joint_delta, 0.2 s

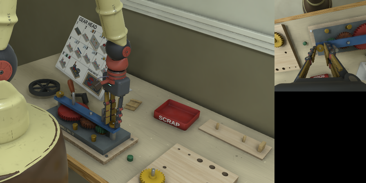R joints 11 12 42 108 0 19 3, 446 -79 124, -1 0 -100, 25 97 0, 29. Torso joints 382. Base. Camera -412 -665 823, 76 44 -48, 54 -84 8

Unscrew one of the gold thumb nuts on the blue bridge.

R498499501499493502234490 B500500500
